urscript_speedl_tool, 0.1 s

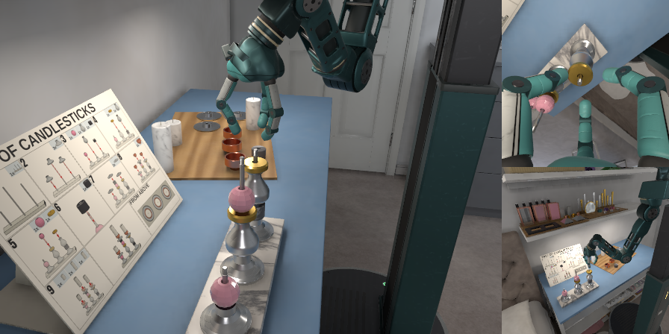R 10 281 730, -1 100 0, 99 1 10, 52, tips 0 -34 152, 30 17 153, -30 17 152. Base. Camera 1285, 0 45 89, 100 -1 0

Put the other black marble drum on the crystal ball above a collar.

speedl(in_tool([0.166, 0.005, -0.006, 0.02, 0.06, 0.73]), a=5)
rq_move(163)
set_thumb([0.000, 0.000, 0.000])
set_index([0.000, 0.000, 0.000])
set_middle([0.000, 0.000, 0.000])
set_base([0.000, 0.000, 0.00])
